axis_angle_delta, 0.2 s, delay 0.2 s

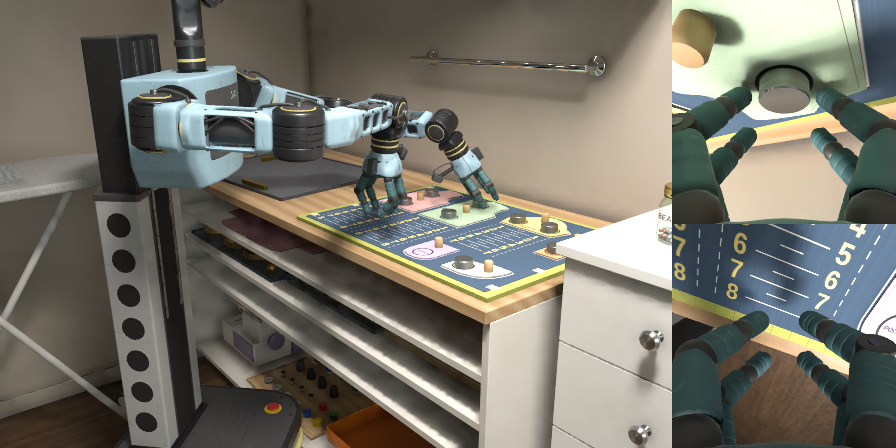R 448 35 87, -11 5 -99, 90 -42 -12, 22, tips 19 -19 131, 19 19 131, -19 19 131, -19 -19 131. L 687 318 41, 51 14 -85, -26 97 0, 47, tips 19 31 131, 19 -32 131, -19 -31 131, -19 31 131. Base. Camera 632 -1358 506, -19 93 -31, 98 19 -4

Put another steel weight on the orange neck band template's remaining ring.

right position: 0.0 0.0 0.0; gripper: 2.2; thumb: 0.0 0.0 0.0; index: 0.0 0.0 0.0; middle: 0.0 0.0 0.0; ring: 0.0 -0.1 0.0
left position: 0.0 0.0 3.5; gripper: 4.7; thumb: 0.0 0.0 -0.1; index: 0.0 0.0 0.0; middle: 0.0 0.0 0.0; ring: 0.0 0.0 0.0
base: 0.0 0.0 0.0
